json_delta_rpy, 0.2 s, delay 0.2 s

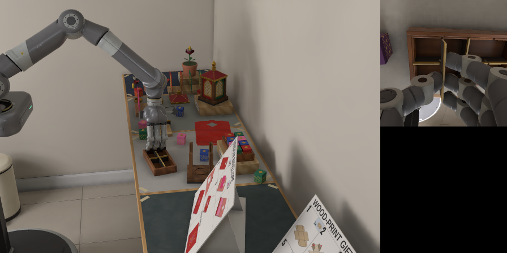R 678 39 76, -3 -16 -99, 32 -94 14, 0, tips 0 -12 175, 30 9 177, 0 8 178, -30 9 177. Base. Camera 775 -1816 1087, 3 89 -45, 100 -3 0

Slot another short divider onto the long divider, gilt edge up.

{"arm": {"position": {"x": 0.0, "y": -0.2, "z": -3.8}}}
